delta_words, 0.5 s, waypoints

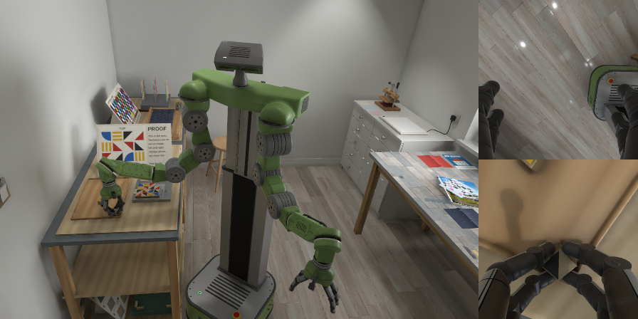R -556 1059 1272, 0 100 0, 79 0 62, 6, tips 19 -10 146, 18 12 146, -18 11 146, -18 -11 146. L 306 953 745, 0 100 0, -84 0 54, 126, tips 18 74 147, 18 -74 147, -18 -74 147, -18 74 147. Base. Camera 1094, 3 50 86, 100 -5 0

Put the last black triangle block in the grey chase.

R right 4 up 35 away 6 cw 1 tipright 1 close 6t500510495i500486494m500485493r500513494 L right 0 tipaway 0 B500500500
